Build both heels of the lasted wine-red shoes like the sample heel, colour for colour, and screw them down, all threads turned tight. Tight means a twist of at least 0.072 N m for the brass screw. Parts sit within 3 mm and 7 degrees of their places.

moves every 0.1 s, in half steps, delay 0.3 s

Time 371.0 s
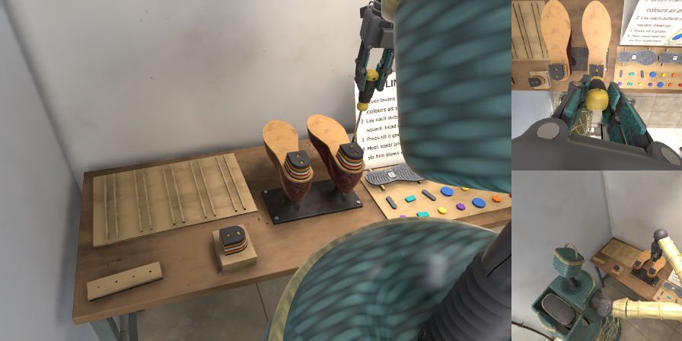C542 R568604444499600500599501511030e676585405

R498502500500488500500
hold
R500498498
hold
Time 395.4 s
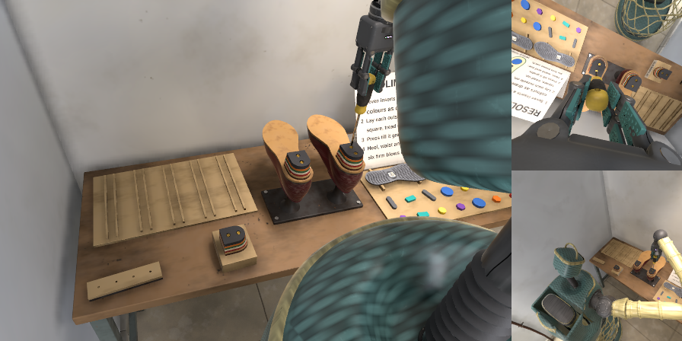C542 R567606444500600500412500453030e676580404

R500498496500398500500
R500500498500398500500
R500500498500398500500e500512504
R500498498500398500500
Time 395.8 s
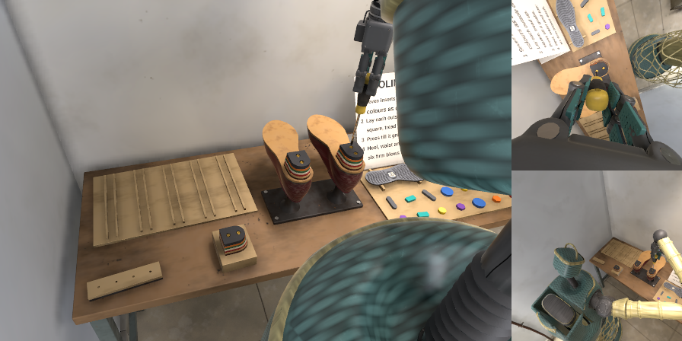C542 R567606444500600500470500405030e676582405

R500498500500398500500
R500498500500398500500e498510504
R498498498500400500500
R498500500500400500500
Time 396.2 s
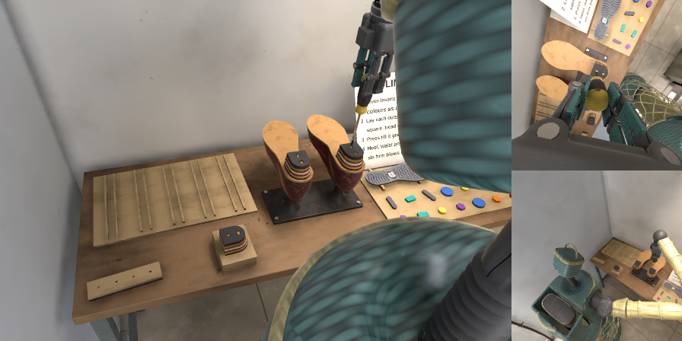C542 R568606444500600500546500411030e676585405

R500500500500398500500e498510504
R500498500500398500500
R500498500500398500500
R498498500500400500500e498506504
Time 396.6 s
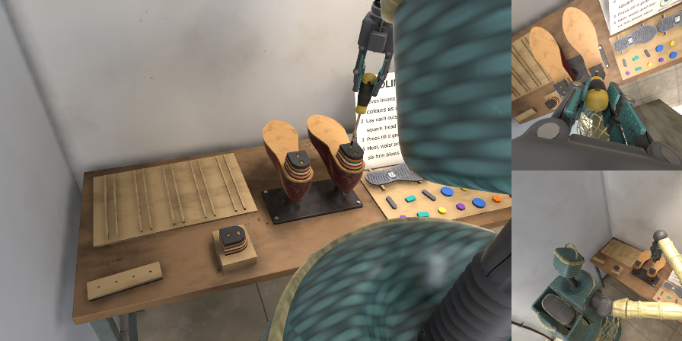C542 R568606444500600500595500469030e676586406

R498498498500430500500
R498500498500470500500
hold
hold
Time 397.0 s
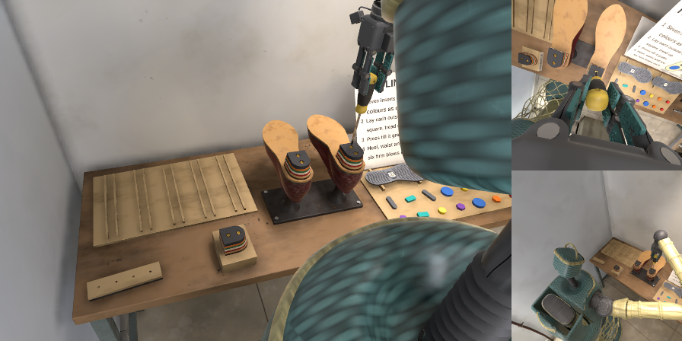C542 R568606444499600500591500542030e676588406

R500508500
R500516500500508500500
R500512498500544500500
R500504498500582500500e502500498
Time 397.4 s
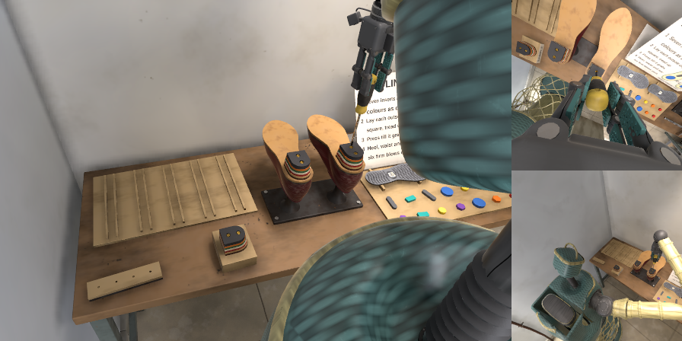C542 R568606444499600500588501548030e676588407

R500502498500598500500
R498502498500600500500
R498502498500602500500e500494498
R498502498500604500500
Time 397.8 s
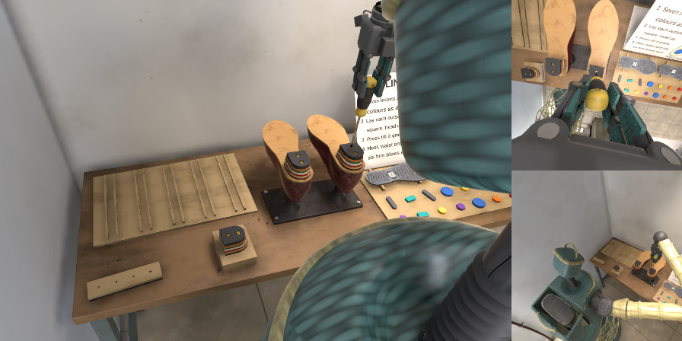C542 R568608444499600501600501508030e677588406

R498502498500604500500
R498502498500602500500e498496500
R498502498500602500500
R498502500498602500500
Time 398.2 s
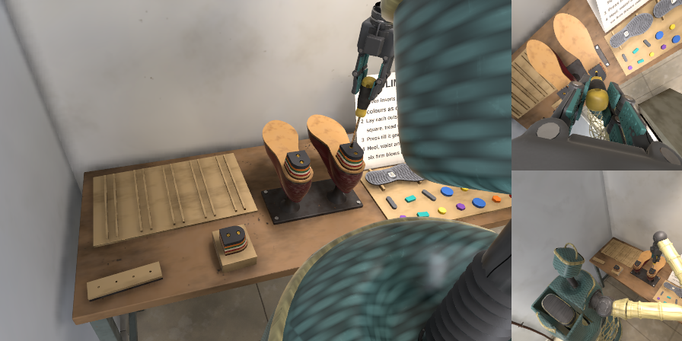C542 R568608444500600501577501436030e677587405

R498502500500604500500e498494500
R498502500500602500500
R498502500500600500500
R498502500500580500500
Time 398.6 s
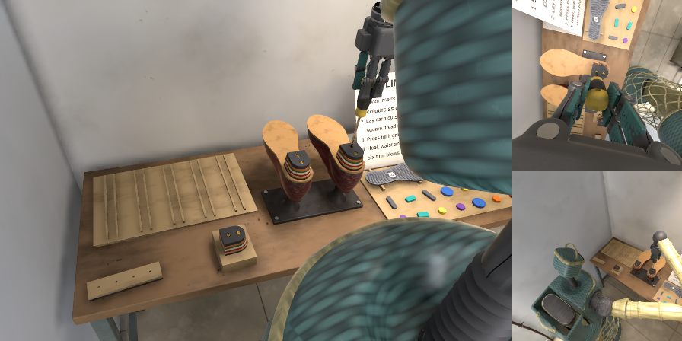C542 R568608443500600501510501400030e677585405

R498502500500552500500e498500502
R498502500500536500500
R498502500500534500500
R498502500500534500500
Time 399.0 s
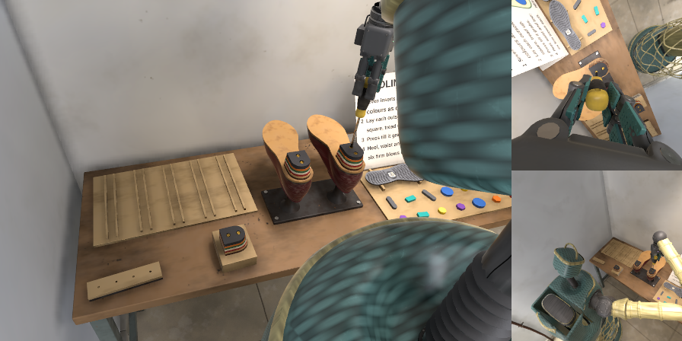C542 R568608443500600501447501415030e677583404

R498502500500532500500
R498502502500542500500
R498502502500568500500e500500500
R498502502500590500500
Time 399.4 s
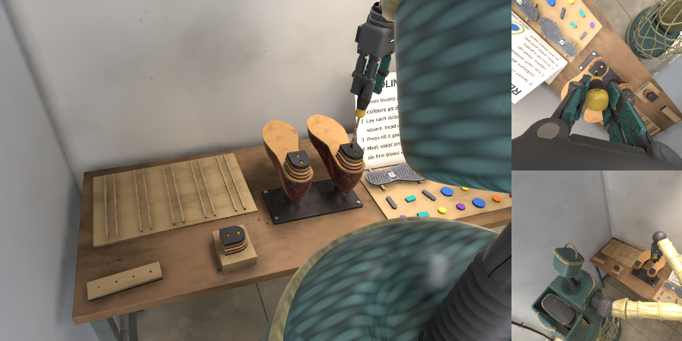C542 R567608443500600500426500432030e677583404

R500502502500600500500
R500502500500602500500e502494496
R500502500502602498500
R500502500500602498500
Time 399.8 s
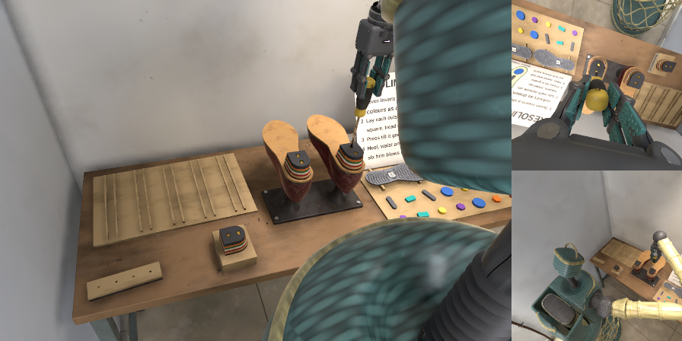C542 R567608444500600500402500482030e677582404

R500502500500600500500e500496498
R502502500500600500500
R502498500500582500500
R500490500500542498500
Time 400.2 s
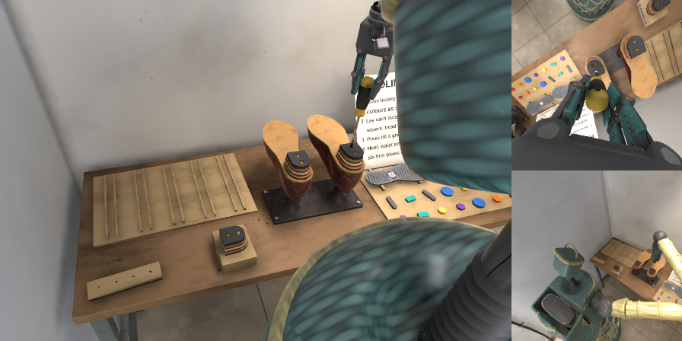C542 R567608444500600500418500557030e677579403

R498484498500492498500
R498486498500440498500e496504506
R498494498500408500500e495512508
R498500500498400500500
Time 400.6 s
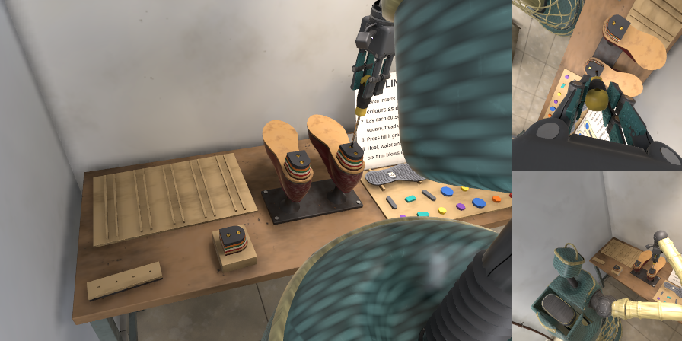C542 R568607444500600500451500587030e678578402

R498500500500400500500
R498498498500400500500e498508504
R498498496500400500500
R498500498500398500500e496510506
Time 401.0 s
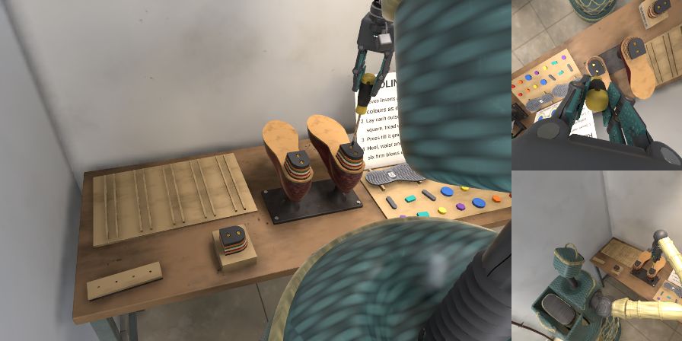C542 R568606444500600499407501537030e677579403

R498498498500398500500
R498500498500416500500
R498498498500446500500
R498498498500462500500e498508504
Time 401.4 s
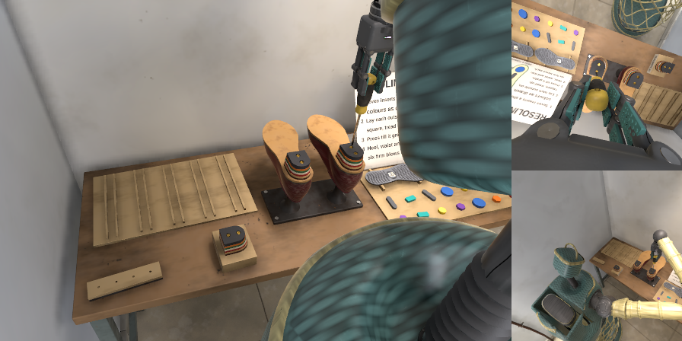C542 R567606444500600500408500461030e676581404

R498498498500466500500
R500500500500466500500
R500498498500466500500
R498498498500462500500
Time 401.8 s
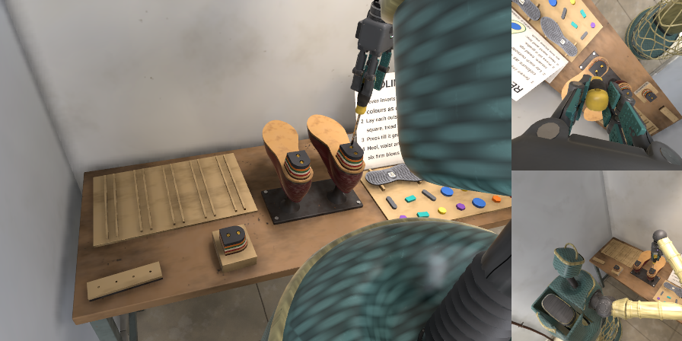C542 R567606444500600500432500427030e676582405

R498500498500438500500
R500500498500412500500e498510504
R500498498500402500500
R500500498500400500500
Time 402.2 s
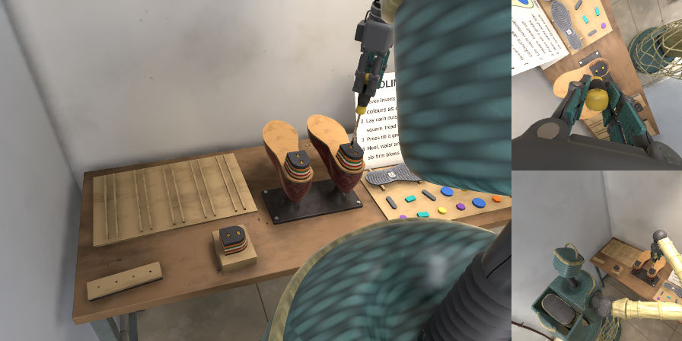C542 R567606444500600500457500410030e676583405

R500498498500398498500e498512506
R500498500500398498500
R498500500500400500500
R500500500498398500500
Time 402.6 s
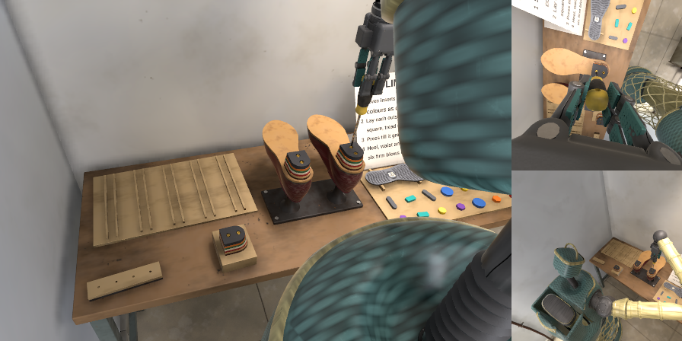C542 R568606443500600501530501405030e677584405

R500498498500398500500e498510504
R498498500500398500500
R500500500500398500500
R500498500498398500500e498508504
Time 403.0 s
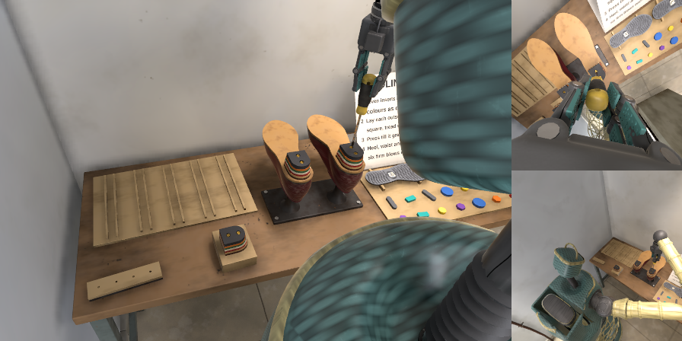C542 R568606444500600500588500453030e676586406

R500498498500400500500
R498498500500434500500
R498498500500476500500
hold
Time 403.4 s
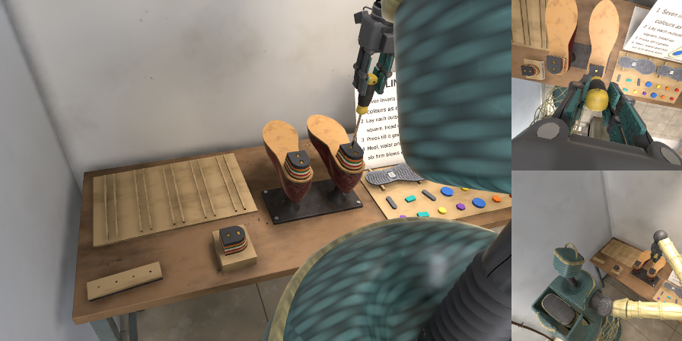C542 R568606444500600500596500529030e676588406

R498500498500500500500
hold
R498500500
R496502502
R496508500e500494498
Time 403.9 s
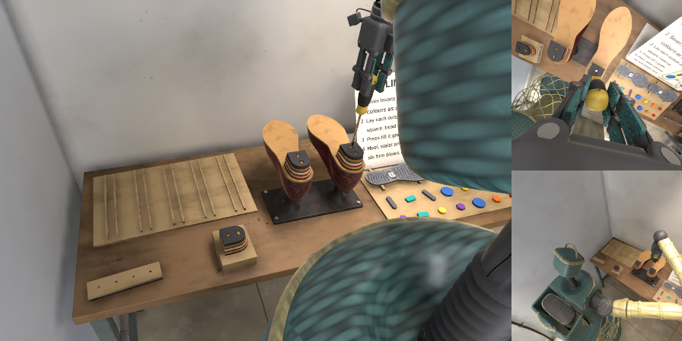C542 R568606444500600500588500547030e676588406

R498512500500502500500e504492494
R500510498500532500500
R500504498500572500500
R500502498500594500500
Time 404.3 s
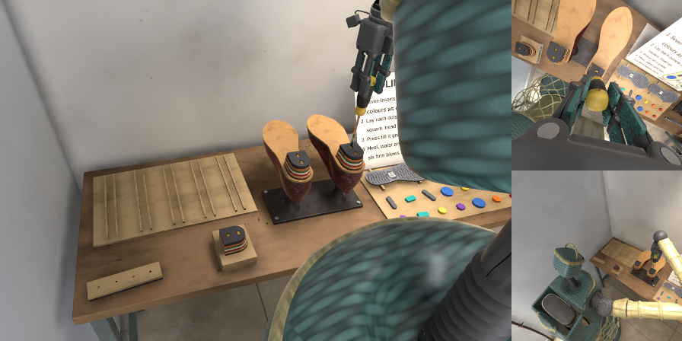C542 R568608444500600500588500547030e676588406

R500502498500600500500e502496496
R500502498500600500500
R498502498500600500500
R498502498500600500500e500494498
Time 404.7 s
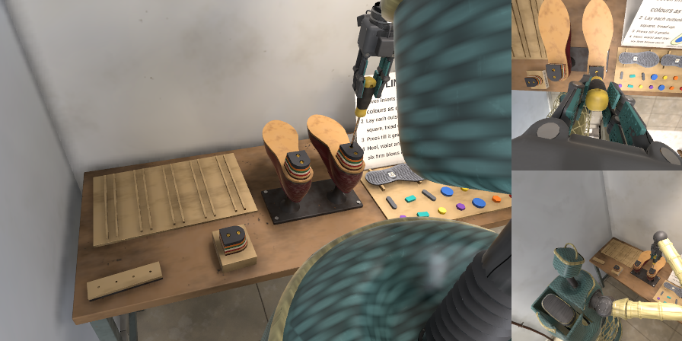C542 R568608444499600500600501495030e677586405

R498502498500600500500
R498502498500600500500
R498502498500598500500e498494500
R498502498498598500500
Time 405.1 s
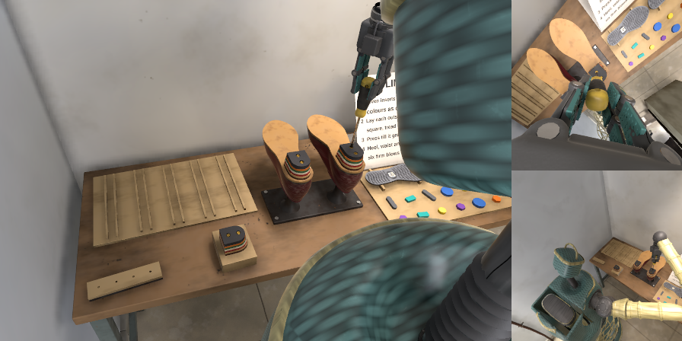C542 R568608444500600501568501427030e677585404

R496502500498598500500
R496502498498582500500
R498502498498562500500e498500502
R498502498498550500500
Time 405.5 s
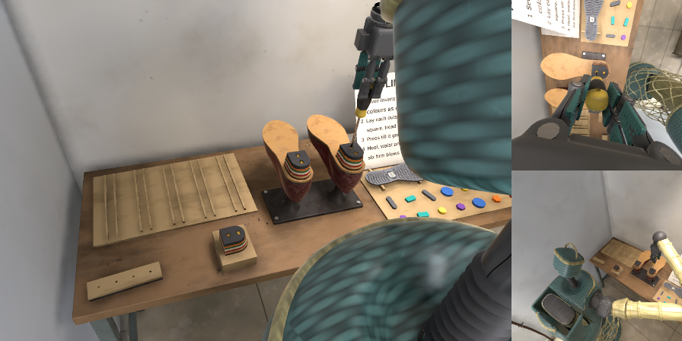C542 R568608443500600501500501400030e677583404

R498502500498548502500
R498502500498548502500
R498502500498548500500
R498502500498550500500
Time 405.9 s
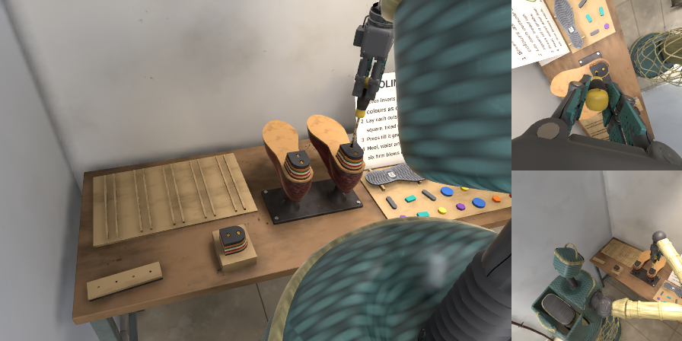C542 R567608443501600501454501411030e677581404

R498502498500548500500e502504500
R500498500500488500500
hold
R500500500
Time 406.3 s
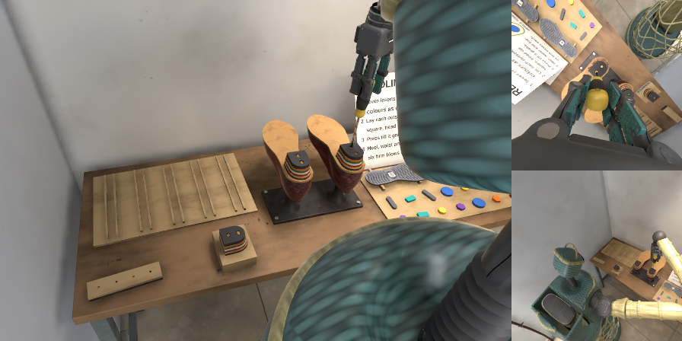C542 R567608444501600501425501434030e677580403

hold
hold
R498500500500524500500
R498502500500544500500
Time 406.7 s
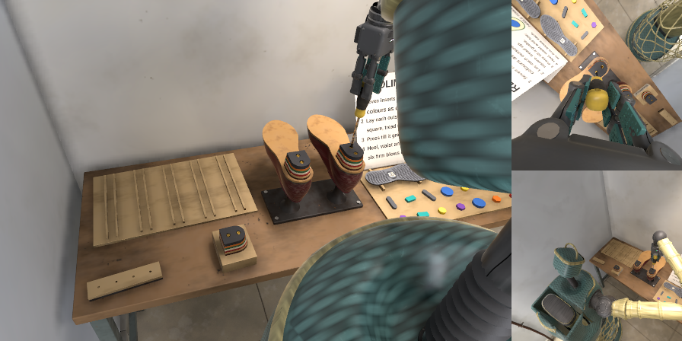C542 R567608444501600500431501427030e677581404

R498502500500530500500
R498502500500510500500
hold
hold
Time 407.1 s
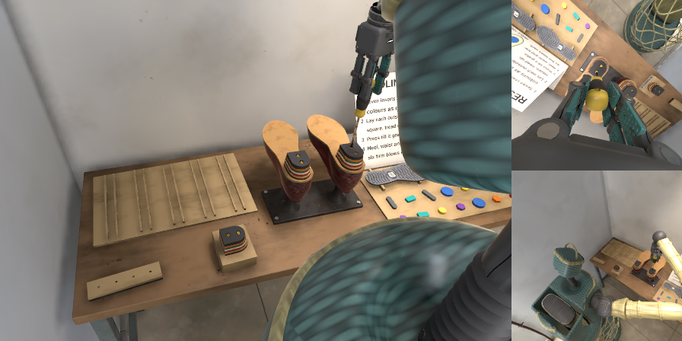C542 R567608444501600500419501442030e677580403

R498500498500496500500
R498498498500490500500
R500490498500492500500
R500482500500494502500
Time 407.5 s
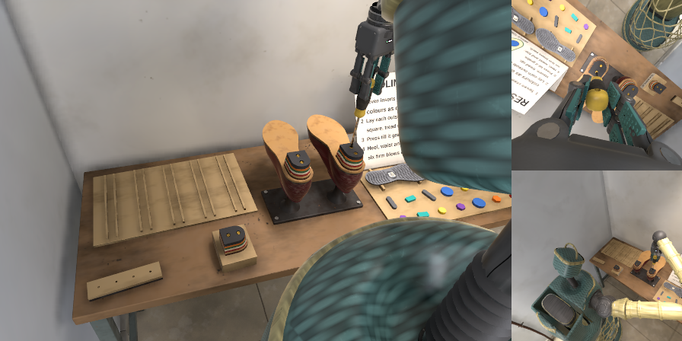C542 R567608444501600500418501443030e677579403

R504472504500482506500
R509468509499466512500
R523478520498462528500
R534492528499464542500
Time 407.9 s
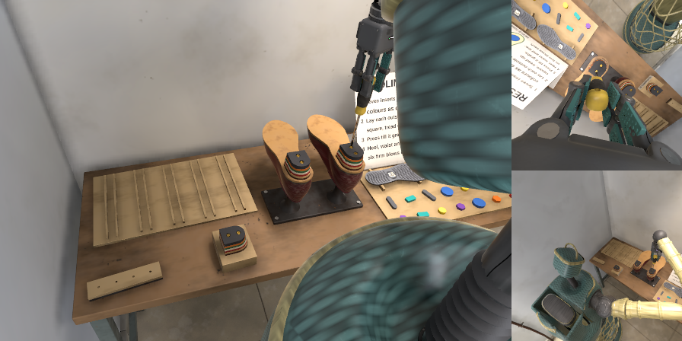C542 R567606444500600500422500437030e677579403

R538510535501468548500
R532520536503472550500
R517530539505474550500
R509536543507474551500
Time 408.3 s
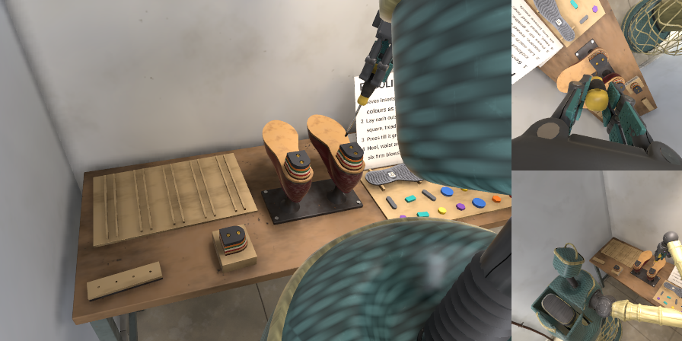C542 R573602449477597497445484418030e685585397

R501544546511476551500
R495550546513480551500
R495556544515482551500
R497564540516482553500
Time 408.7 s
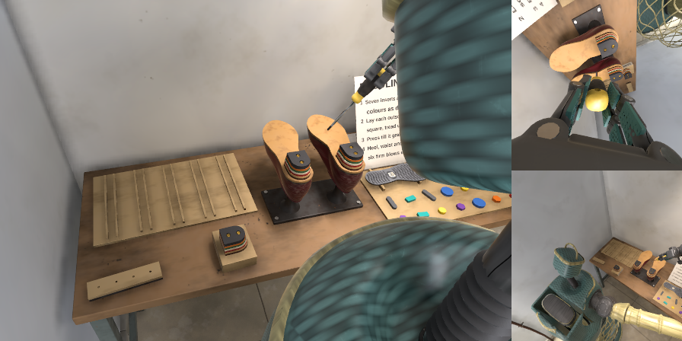C542 R577609458443582491472471409030e695597388

R498572532516484553500
R498580526518486553500
R501586520519490551500
R501592514517494549500
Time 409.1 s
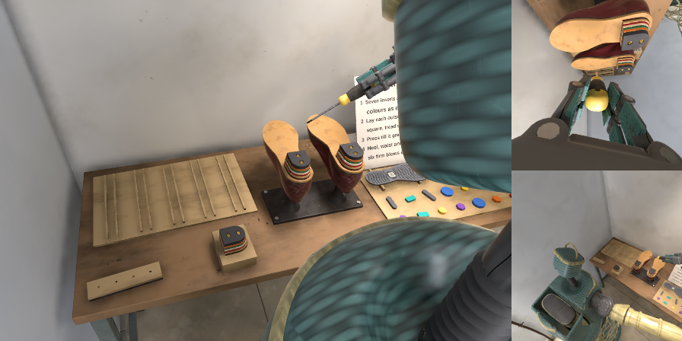C542 R576622468418555488497475403030e699604382

R503596510513500545500
R502598506507502541500
R502582502502500526500
R498558500499500512500
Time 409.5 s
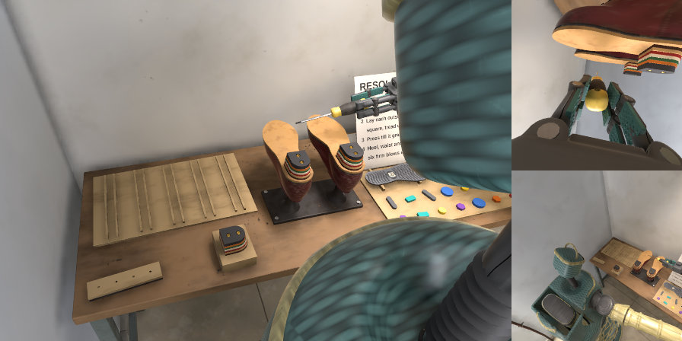C542 R576641472404523487511490401030e700609381

R496532496e494512506
R496516496e498510502
R496508496
R496504498
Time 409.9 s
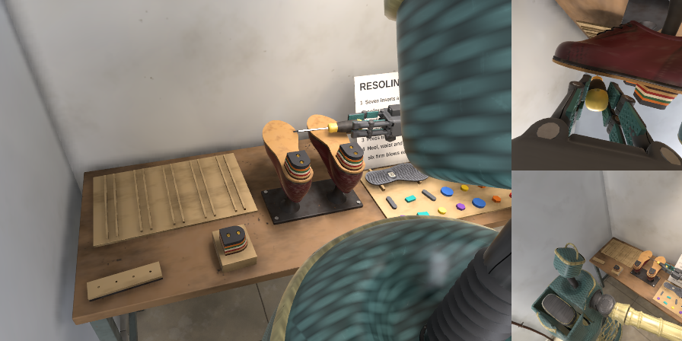C542 R577658473401506487512493401030e698612385

hold
R498500498500500500515
hold
hold
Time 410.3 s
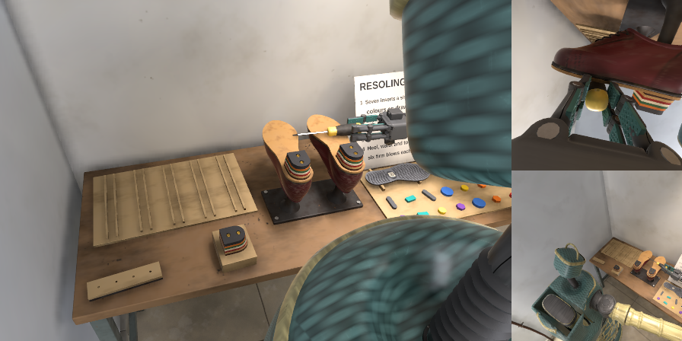C542 R577659473401507488512493401030e697614385

hold
R500500500
R500498500503500492500
R498498500503498482500
